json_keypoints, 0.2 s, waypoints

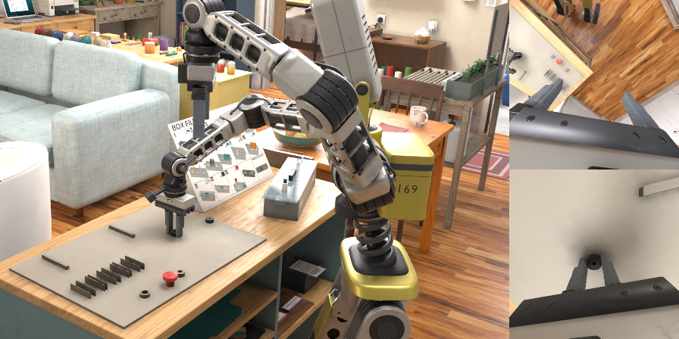R 500 -260 23, 0 0 -100, 83 -56 0, 26. L 392 242 511, 0 0 -100, 0 100 0, 110. Base. Camera 303 1457 878, -1 -94 -35, -100 0 5
{"right": {"points": [500.0, -259.8, 142.6, 481.3, -247.1, 22.6, 519.4, -272.7, 22.7]}, "left": {"points": [391.7, 242.1, 631.3, 392.0, 307.3, 511.5, 391.4, 177.3, 511.2]}, "base": [0.0, 0.0, 0.000]}

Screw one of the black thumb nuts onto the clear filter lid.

{"right": {"points": [493.5, -267.3, 161.6, 485.6, -261.8, 41.6, 502.2, -273.0, 41.7]}}
